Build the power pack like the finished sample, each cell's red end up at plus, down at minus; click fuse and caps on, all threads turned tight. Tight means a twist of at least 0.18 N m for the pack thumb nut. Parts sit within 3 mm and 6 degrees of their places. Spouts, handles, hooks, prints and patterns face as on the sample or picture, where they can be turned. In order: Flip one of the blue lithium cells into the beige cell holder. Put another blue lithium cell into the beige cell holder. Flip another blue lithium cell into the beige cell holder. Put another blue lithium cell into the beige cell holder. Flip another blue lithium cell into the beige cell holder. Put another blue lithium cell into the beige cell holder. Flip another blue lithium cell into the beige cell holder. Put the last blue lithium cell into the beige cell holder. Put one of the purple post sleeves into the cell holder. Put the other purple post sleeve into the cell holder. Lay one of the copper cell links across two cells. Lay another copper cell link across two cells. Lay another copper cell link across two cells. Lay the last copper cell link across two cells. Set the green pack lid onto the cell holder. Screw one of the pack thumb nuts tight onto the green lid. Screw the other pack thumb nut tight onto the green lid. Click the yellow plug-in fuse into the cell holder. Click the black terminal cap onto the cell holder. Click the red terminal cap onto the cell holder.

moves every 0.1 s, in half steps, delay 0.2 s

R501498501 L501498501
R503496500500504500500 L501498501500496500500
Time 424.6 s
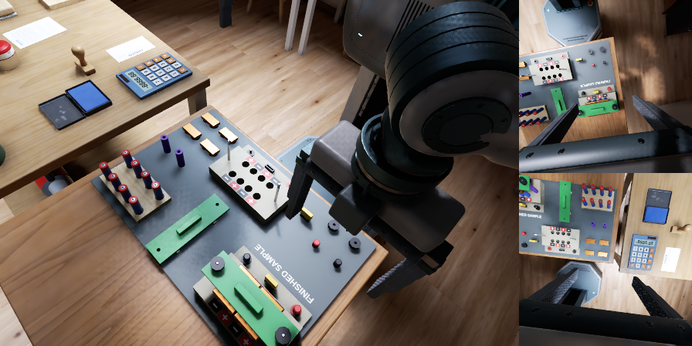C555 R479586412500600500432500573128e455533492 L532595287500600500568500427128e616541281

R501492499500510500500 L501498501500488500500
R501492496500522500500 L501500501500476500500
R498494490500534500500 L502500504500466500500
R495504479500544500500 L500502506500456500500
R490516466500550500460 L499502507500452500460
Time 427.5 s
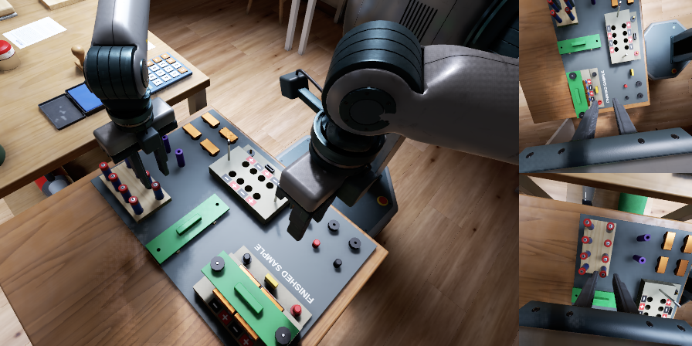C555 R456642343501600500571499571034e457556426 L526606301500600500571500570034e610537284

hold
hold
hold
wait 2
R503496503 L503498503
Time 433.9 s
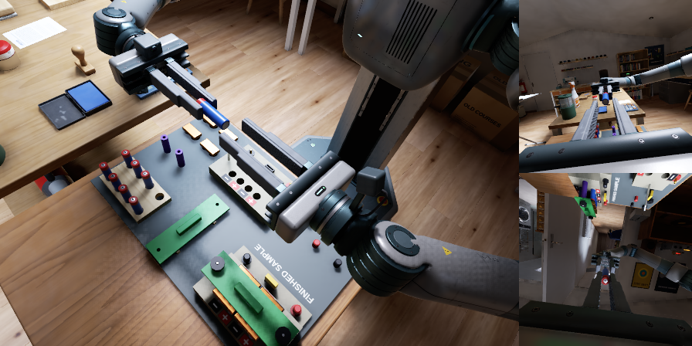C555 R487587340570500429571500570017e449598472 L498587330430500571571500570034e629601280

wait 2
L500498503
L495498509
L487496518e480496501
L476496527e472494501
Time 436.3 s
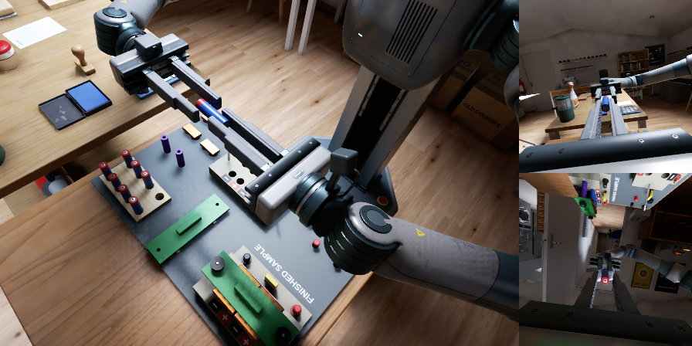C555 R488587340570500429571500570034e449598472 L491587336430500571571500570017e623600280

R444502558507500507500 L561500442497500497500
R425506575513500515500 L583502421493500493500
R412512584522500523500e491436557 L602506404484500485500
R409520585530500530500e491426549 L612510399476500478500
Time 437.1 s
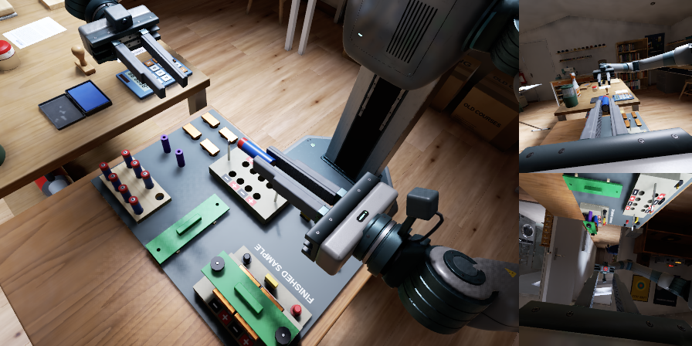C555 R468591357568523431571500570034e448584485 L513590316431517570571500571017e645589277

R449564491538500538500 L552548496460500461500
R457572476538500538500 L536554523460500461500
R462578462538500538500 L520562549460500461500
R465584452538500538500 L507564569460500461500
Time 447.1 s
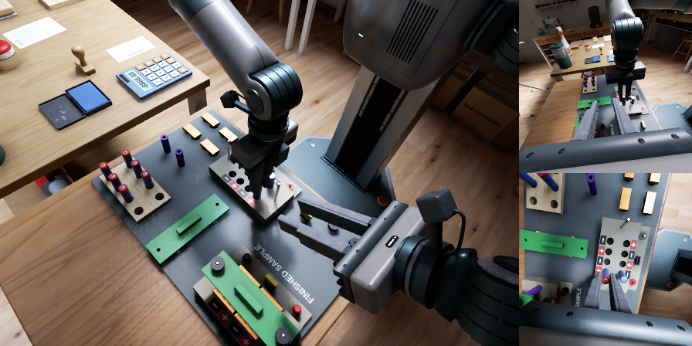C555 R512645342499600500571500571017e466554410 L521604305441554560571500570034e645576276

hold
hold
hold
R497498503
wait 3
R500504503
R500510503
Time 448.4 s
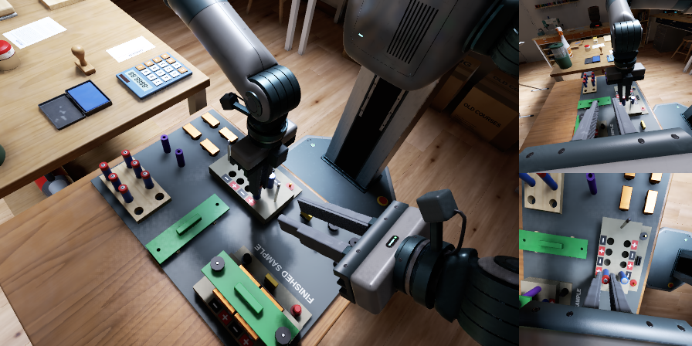C555 R512647342500600500571500571017e466556410 L521604305441554560571500570034e645576276

hold
R500504503500502500510
hold
hold
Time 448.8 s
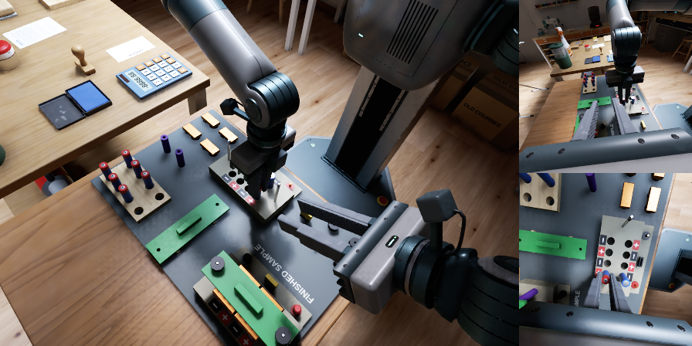C555 R512650342500600500571500571018e466557409 L521604305441554560571500570034e645576276

hold
R500496503
R500480503
R496460504
R485440505
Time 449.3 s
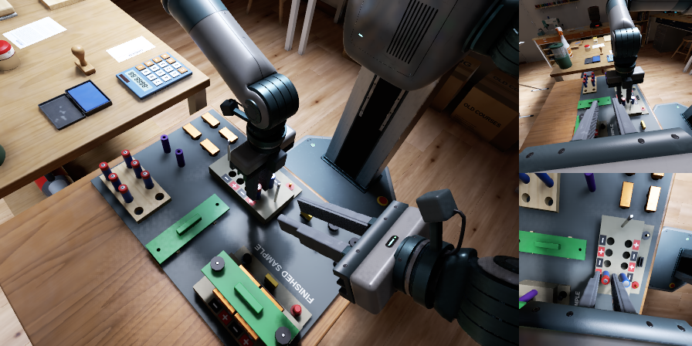C555 R512650342500600500571500570027e466557409 L521604305441554560571500570034e645576276

R468430506500500500507
R437434510
R407448512
R382466516
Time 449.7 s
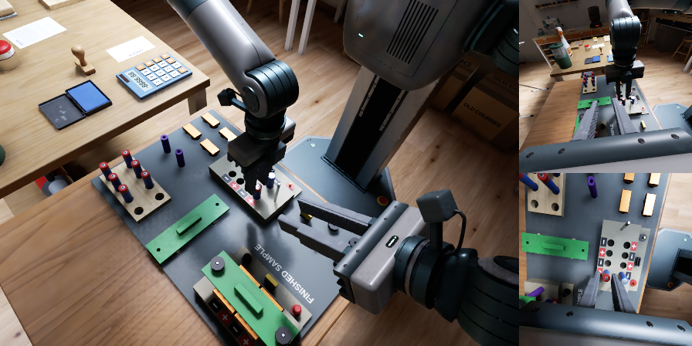C555 R509642342500600500571501570034e465552413 L521603305441554560571500570034e645576276

R369480518e466500561
R361490519e468506558
R358496519
R356502520
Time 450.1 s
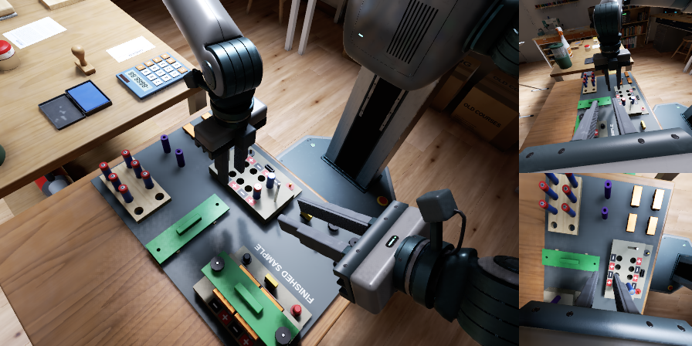C555 R491636344500600500571500570034e459551423 L521604305441554560571500570034e645576276

R356506520
R359512520
R365514520
R383520518
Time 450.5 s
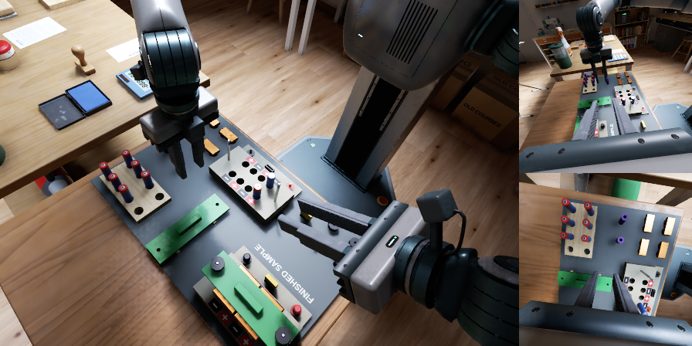C555 R469637346500600500571500570034e455554430 L521604305441554560571500570034e645576276

R406524514
R438524511
R466524507
R485518505
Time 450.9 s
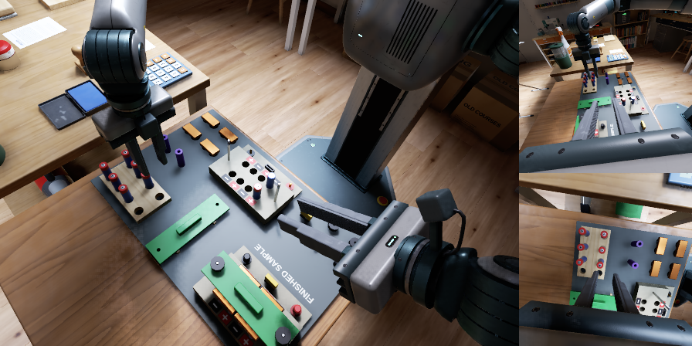C555 R452640349500600500571500570034e454558433 L521604305441554560571500570034e645576276

hold
hold
hold
hold
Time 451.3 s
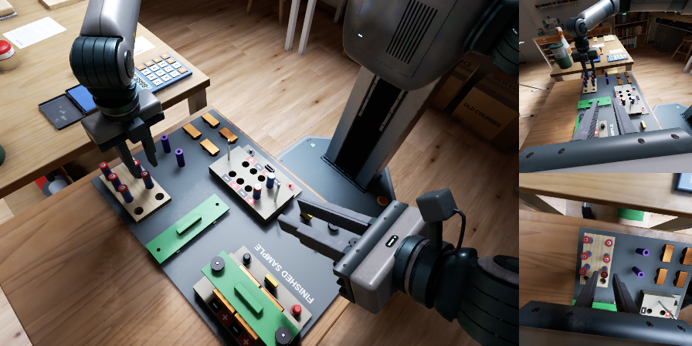C555 R449643349500600500571500570034e453560433 L521603305441554560571500570034e645576276

R500510500
R500520497
R500534497
R499542499
R501540501
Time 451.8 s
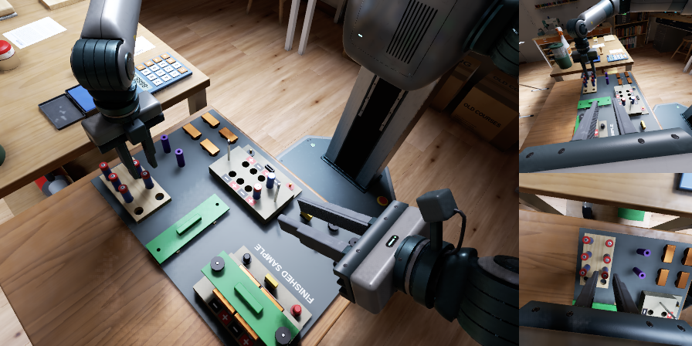C555 R448645349500600500571500570034e453561432 L521603305441554560571500570034e645576276

R500532503
hold
hold
R501502501
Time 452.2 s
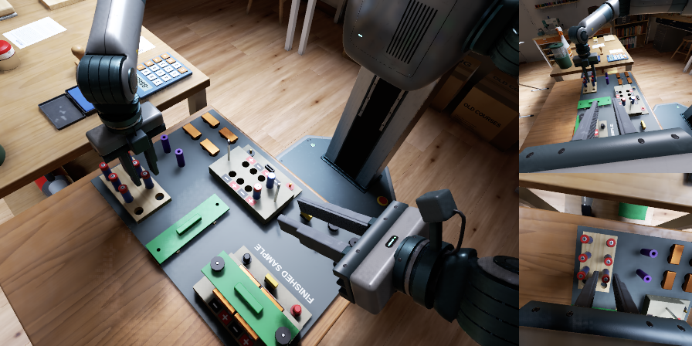C555 R448651348500600500571500570034e453564432 L521604305441554560571500570034e645576276

Re503498494
R501500501500500500466
hold
R500498503
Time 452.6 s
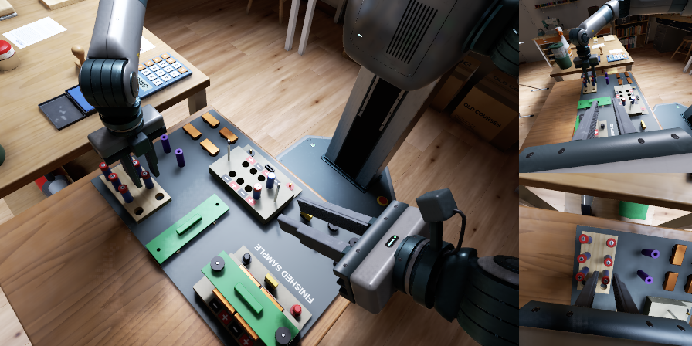C555 R448652348500600500571500570033e453564432 L521603305441554560571500570034e645576276

hold
R500488503
R500472503
R501460501496500496500
R504462498490500491500
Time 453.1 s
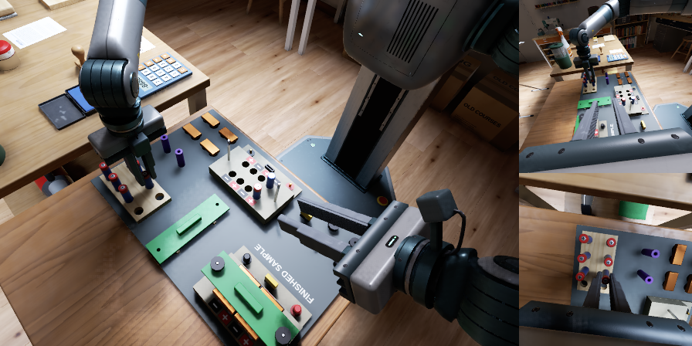C555 R448651348500600500571500570017e454563432 L521604305441554560571500570034e645576276

R508468497482500481500
R514472497473500473500
R518468495467498467500
R524458495463500463500
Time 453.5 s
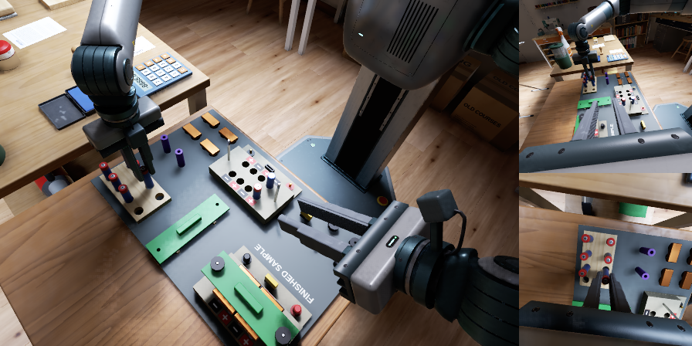C555 R449646348505600495571500570017e452563436 L521603305441554560571500570034e645576276

R531448493462500462500
R538436494462500462500
R544428497462500462500
R548418498462500462500
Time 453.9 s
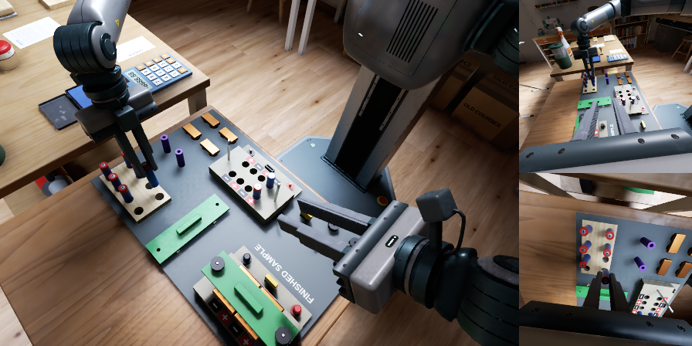C555 R453640347524594477571500570017e448568448 L521603305441554560571500570034e645576276

R552410499460500461500
R555402499460500461500e493526564 Le493502499
R558398499460500461500
R561394499462500462500
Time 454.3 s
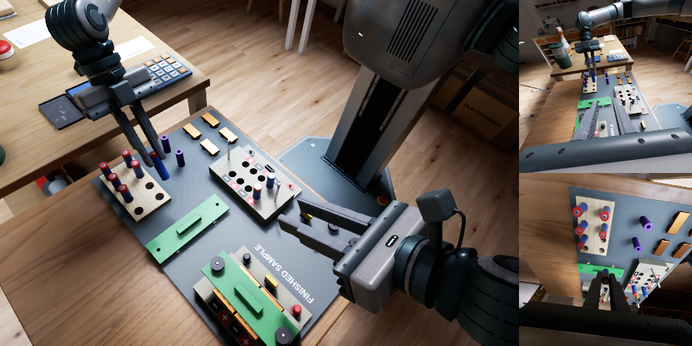C555 R460628346541581458571500570017e446572460 L521603305441554560571500570034e645576276

R561394499462500462500 L500494503503500503500
R561396499462500462500 L497492506509500508500
R558400499460500461500 L487486518516500515500
R554406498460500461500 L473474532525500523500
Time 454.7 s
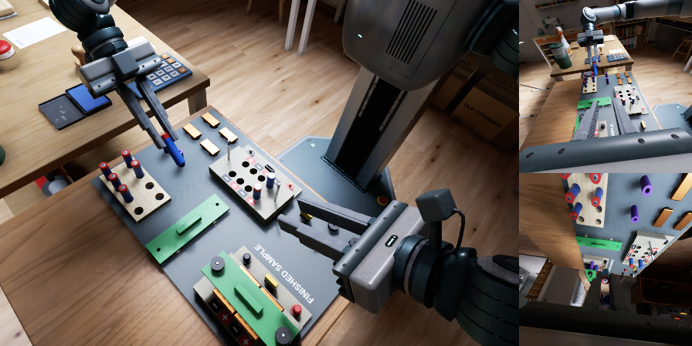C555 R469612345555561444571500570017e446576468 L521603305441553560571500570034e645577276

R552414496460498461500 L450462555530500530500
R548422495462498462500 L430446577534498534500
R542432493462498462500 L416438591535498535500e441562505
R539442490462500462500 L409434599537498537500e430568509
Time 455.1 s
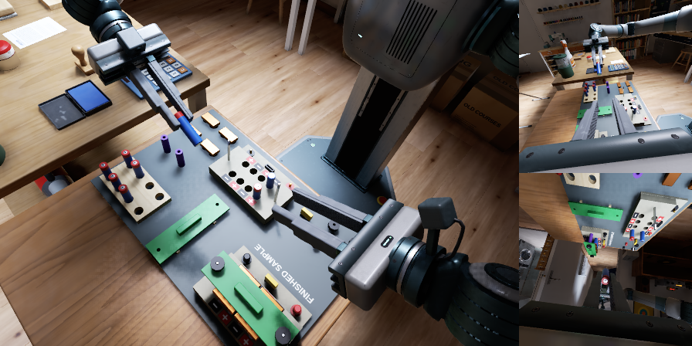C555 R478598345565536434571500570017e447585474 L516600310435538566571500570034e643584276

R533454487466500466500 L419440588534500534500
R528466487472500471500 L435452568531498531500
R523476486481500480500 L457468547525498523500
R523486486 L473480532518498516500
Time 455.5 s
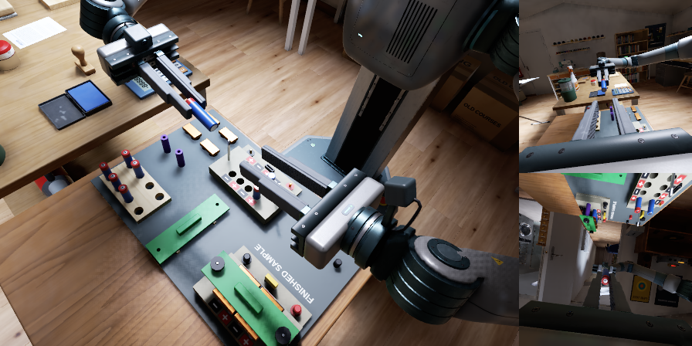C555 R483590343570510429571500571017e449596474 L503590324430513570571500570034e633594278

R521490486494500495500 L484488521
R517496491 L491494513
hold
R506498497 L499498504
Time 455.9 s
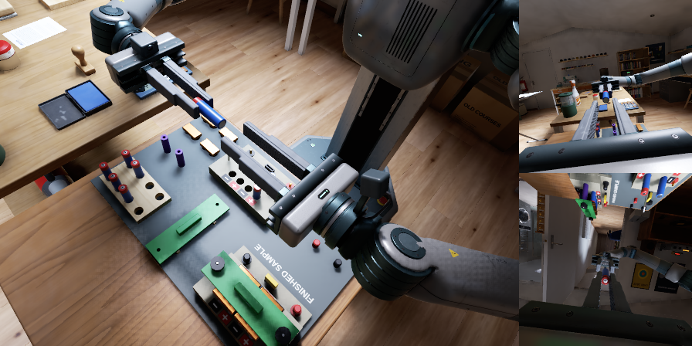C555 R487587341571501429571500571017e450600472 L498587329429501571571500571034e630600279

hold
hold
hold
hold
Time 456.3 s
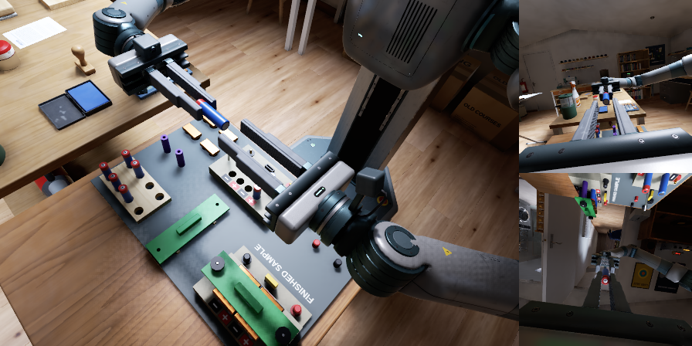C555 R487587340571500429571500571017e450600471 L497587330429500570570500571034e629600279

hold
hold
R503498500
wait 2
L496498507
L491500513
L483500522
L477500528
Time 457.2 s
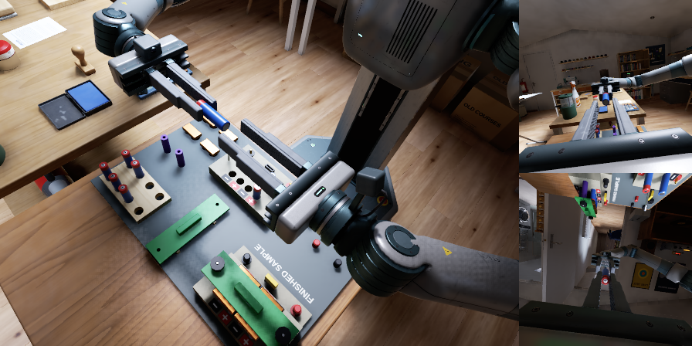C555 R487587340571500429571500571017e450600471 L497587330429500570570500571034e629600279

L474498531
L474498528
L480498522
L485498516
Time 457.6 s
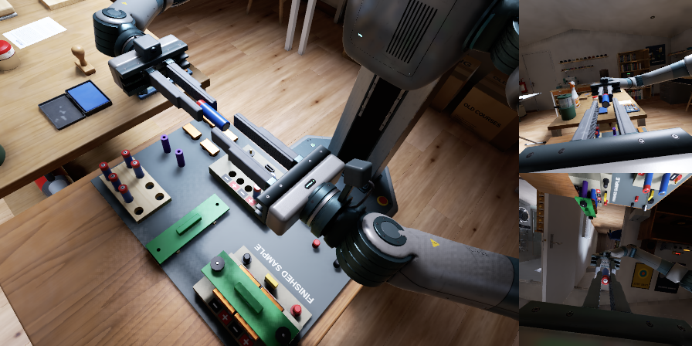C555 R487587340571500429571500571017e450600471 L493587334429500571571500571034e625600280

L492498512
hold
hold
hold
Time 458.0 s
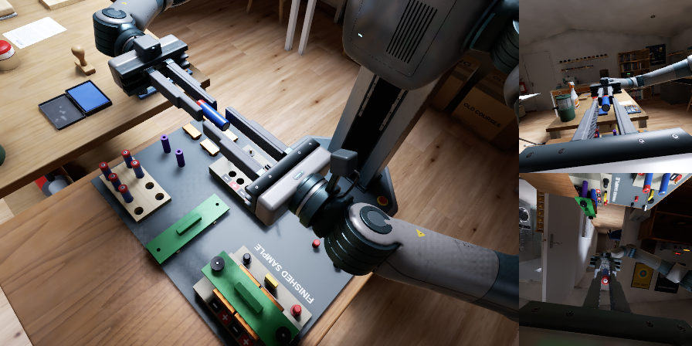C555 R487587340571500429571500571017e450600471 L491587336429500571571500571034e622600280

L501498501500500500466
hold
hold
hold
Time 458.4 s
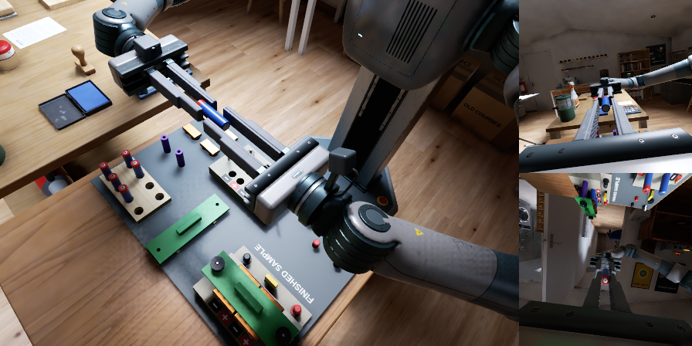C555 R487587340571500429571500571017e450600471 L491587336429500571571500571017e622600280

R503498503500500500517
hold
hold
hold
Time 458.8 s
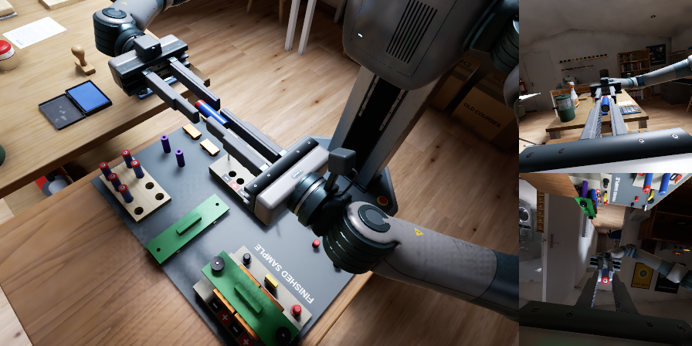C555 R487587340571500429571500571034e450600471 L491588336429500571571499571017e622600280

R500498503 L504498498
R489500515501500501500e498490509 L519498485
R474500528503500506500 L535498467
R461506540512500514500 L563498441497500497500
R452512546521500522500 L586500421493500493500
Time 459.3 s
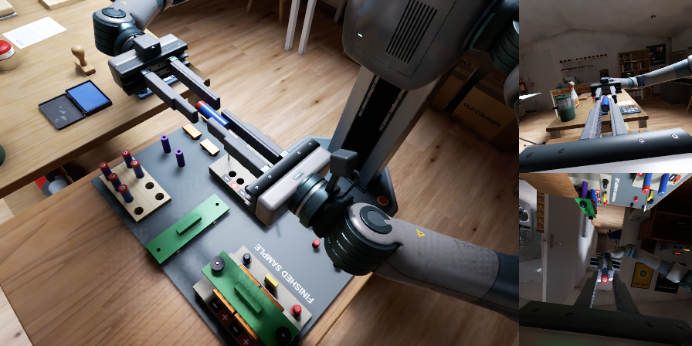C555 R486588341571501429571500571034e450599473 L492588334429500570570499571017e624600280

R447520543530500530500 L602506404484500485500e596446485
R442530539535500535500 L610512398476502478500
R440540529538500538500 L608518403470502470500
R439550520540500539500 L600526418465502465500
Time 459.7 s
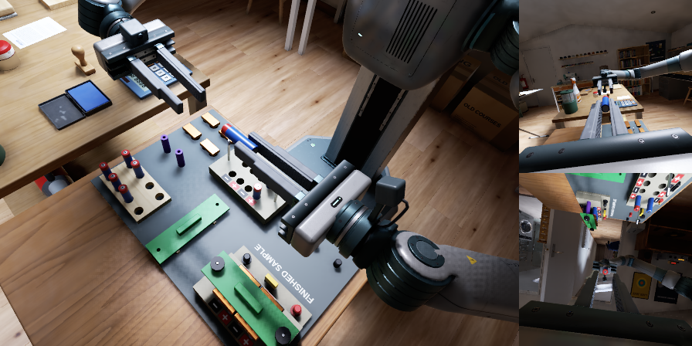C555 R478590347569519430571500571034e448589477 L506588321429509570570500571017e638594278

R440560510540500539500 L581534441462500462500
R438568500540500539500 L561540466460500461500
R435578491541502541500 L537548496460500461500
R434584486540502542500e497444427 L518554519460500461500
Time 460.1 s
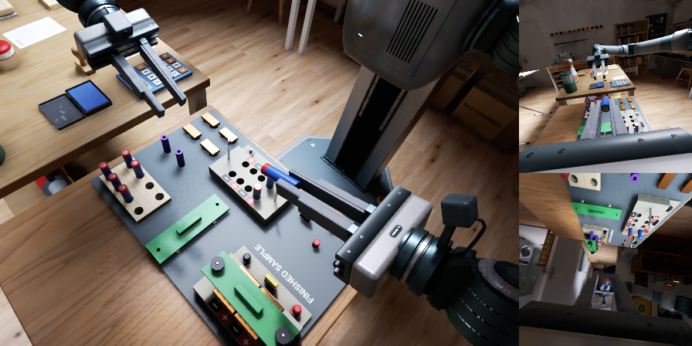C555 R469599350563546437571500571034e446579474 L520593310434535566571500571017e648582277

R434588480540500542500 L499560543460500461500e453438492
R434590477539500541500 L486564560460500461500e430438493
R435590473540500539500 L474566576460500461500e404434496
R435590473540502539500 L466568588460500461500e380434501
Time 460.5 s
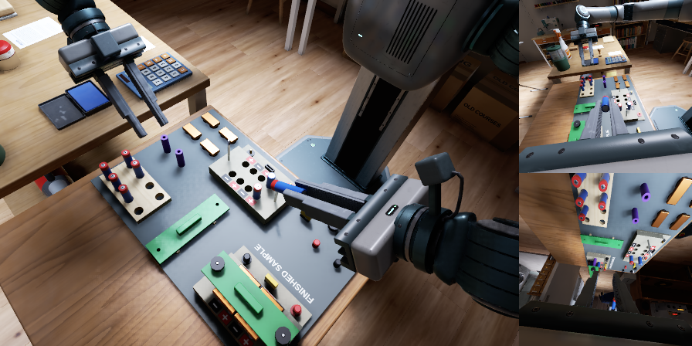C555 R459613347550571450571500571034e446571463 L521603315444561556571500571017e643573276

R439588474540502542500 L460568594460500461500
R441582476540502542500 L457566594462500462500
R448574480540500542500 L459564592460500463500
R453566484539500541500 L460560588460500463500
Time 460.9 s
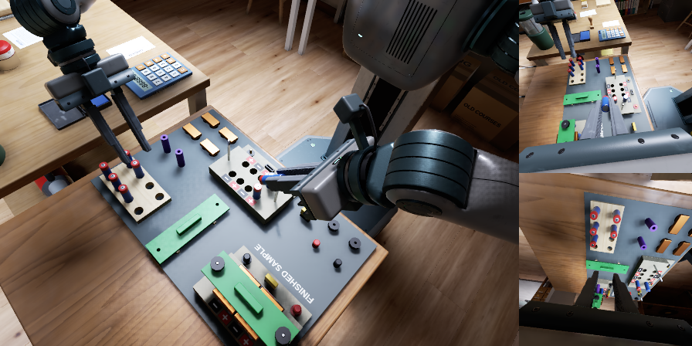C555 R449627342534588467571500571034e449567447 L515614328459581542571499570017e624562276

R460558488539500541500 L464556578459500462500
R466550493537500539500 L469550569460500461500
R476536497534500537500 L477544555460500461500
R483528501528500531500 L485538543462500462500
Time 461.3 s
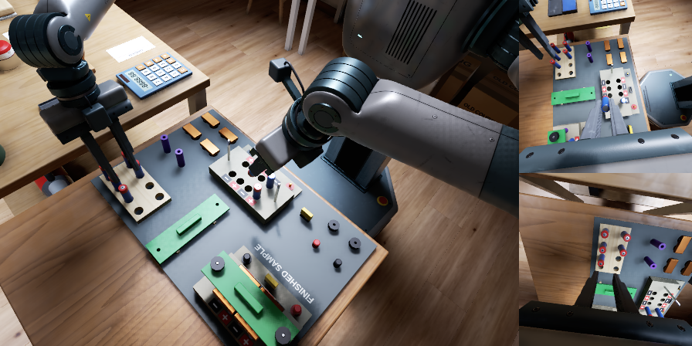C555 R442637340514598486571500571034e453563432 L509623340478595523571500570017e598553283

R490522502521500522500 L491530527465500468500
R494520500 L497522519471500473500e405470565
R499516501 L499518510481502482500
R499512501 L500518506
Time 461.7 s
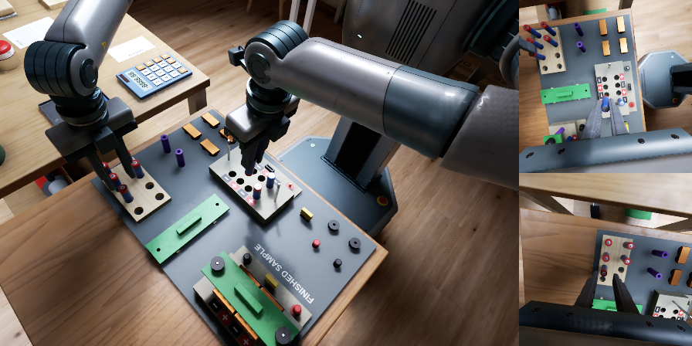C555 R439641340501600499571500571034e457562423 L507629346496600505571499570017e578547295

R501506501 L502516504496500496500
hold
L501504501
L501502501
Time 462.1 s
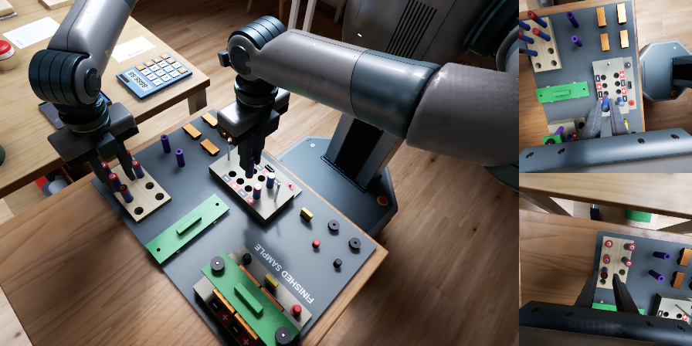C555 R439643340500600500571500571034e458563422 L506631347501600500571500570017e573546298

hold
hold
hold
hold
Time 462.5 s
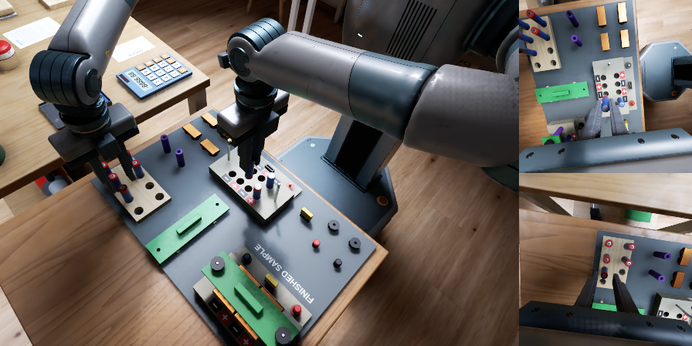C555 R439643340500600500571500571034e458563422 L506632347501600500571500570017e573547298

R501508499 L503510503
R501518496 L503524503
R501532493 L503540503
R501540496 L503552500
R503538497 L503556500
R501530501 L501554501
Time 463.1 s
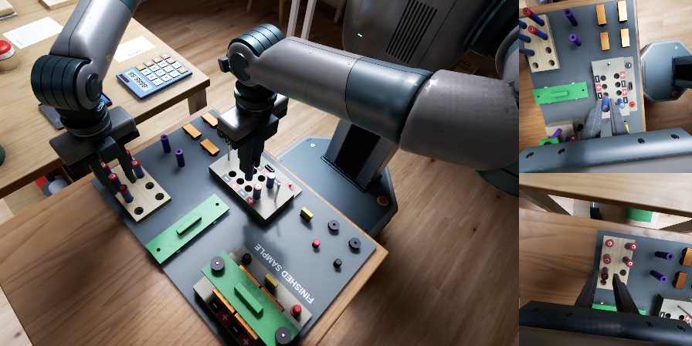C555 R439646339500600500571500571034e458565421 L506636347501600500571500570017e572550298

R501518501 L501542501
L501530501
hold
L501508501
